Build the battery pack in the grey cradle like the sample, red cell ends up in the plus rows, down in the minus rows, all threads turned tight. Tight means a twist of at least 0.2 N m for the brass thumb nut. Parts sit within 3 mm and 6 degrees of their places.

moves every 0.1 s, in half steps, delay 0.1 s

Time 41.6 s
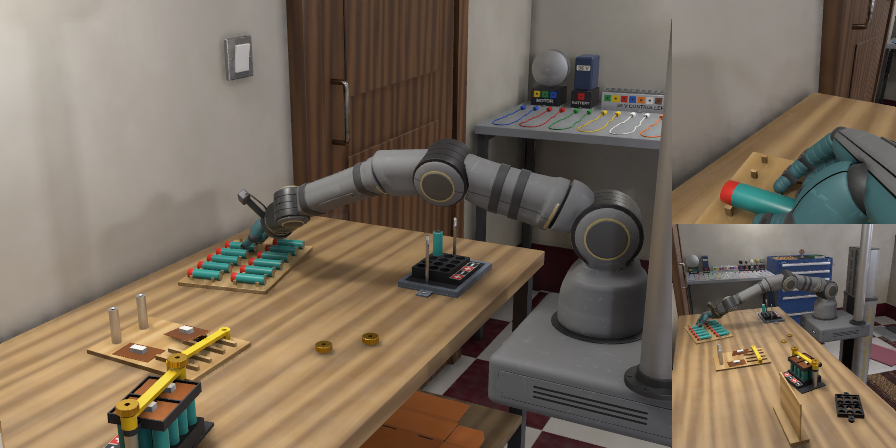C518 R451638651432569522531500595012t513522605i513557605m506536563e542584578

Rt500504500i500497500
Rt499506500i500495500
Ri500495500
Rt500500499i501495500
Rt500500499i501494500
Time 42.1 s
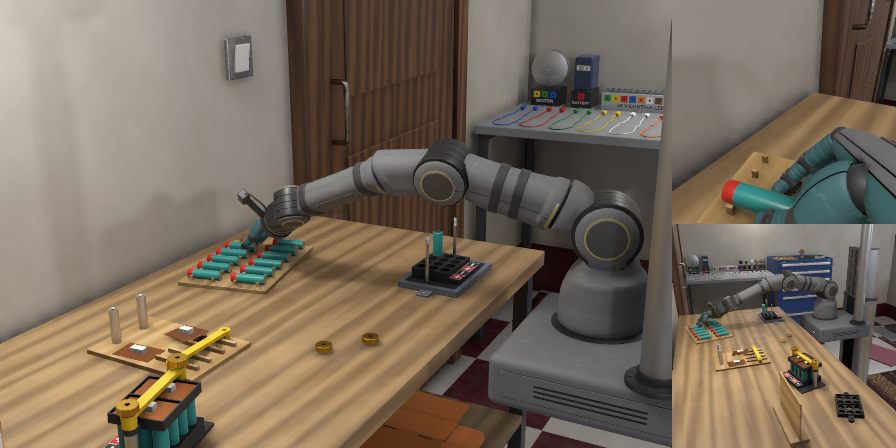C518 R451638651432569522531500595007t513525605i513553606m506536563e542584578

Rt500507498i500496499m500500499
Rt501513497i501493497m500500498
Rt501516496i501491496m500500497
R502496501
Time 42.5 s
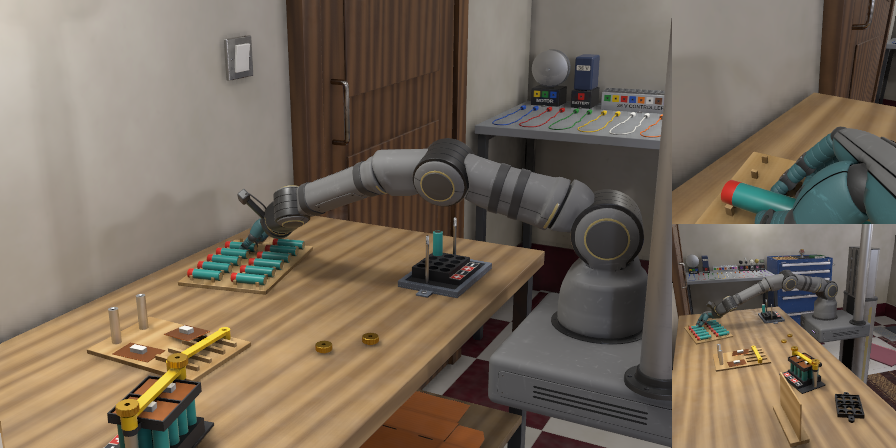C518 R451638651432569522531500595006t513525605i513552605m506536561e542584578

R506476500500500497500i502490497m500500497
R515454498497498492500
R547436486493496478500m500500497
R579432471487492460500
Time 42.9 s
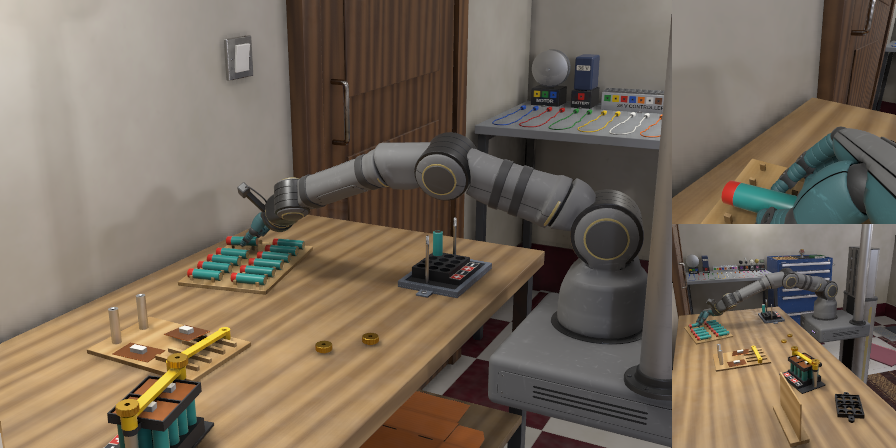C518 R452635651433571522531500595005t512527605i513552605m506536559e542581578

R606438458484490446500
R617448451482488439500t502512496m500500497
R620464448482486436500
R620474448483486435500
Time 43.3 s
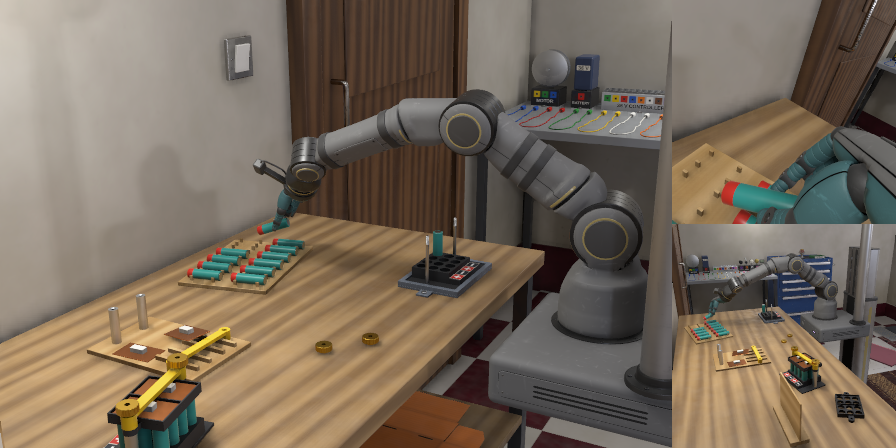C518 R471624644458590511525500597005t512527604i514552606m506536555e552564576

R620482448484486433500e548452491
R621486449487488433500t502511497m500501499e542460489
R621488449487488433500
R620488448490488433500
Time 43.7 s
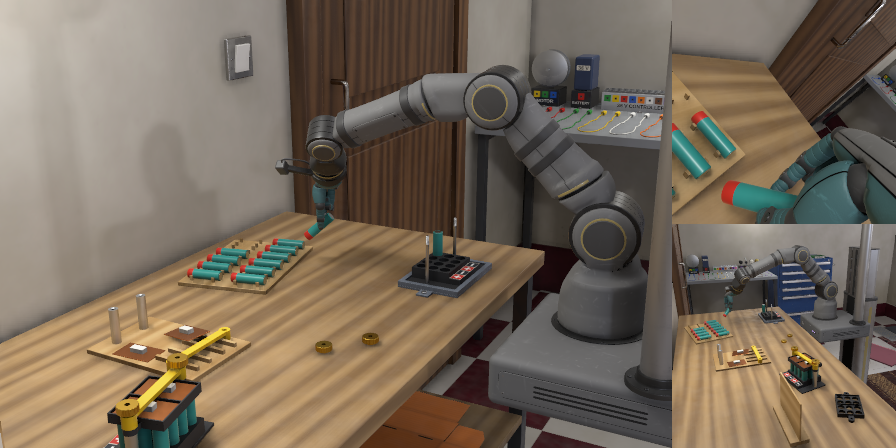C518 R493621634494600501517500599005t513527604i514552606m506537554e561554574

R620490448490488433500
R620492448493488432500
R621492449493488432500
R619494450494488434500
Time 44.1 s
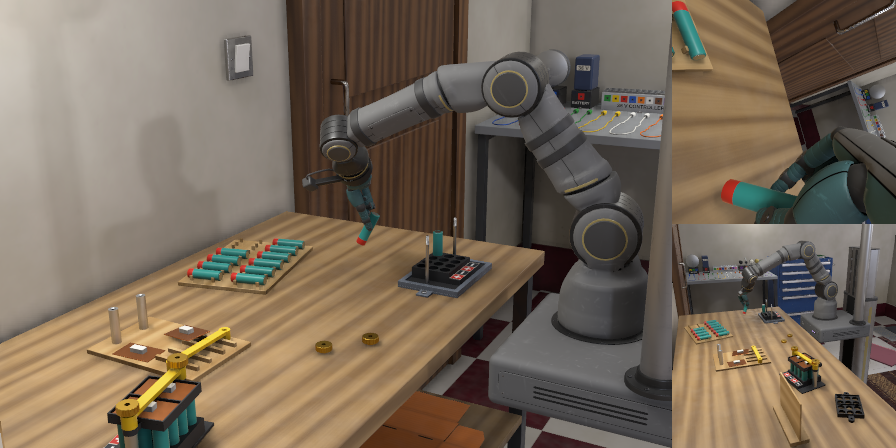C518 R515619625533594498509499600006t513527605i514552606m506537553e567548570

R610494453494488437500
R598500458496490444500
R570516471499494459500
R540530485500498476500
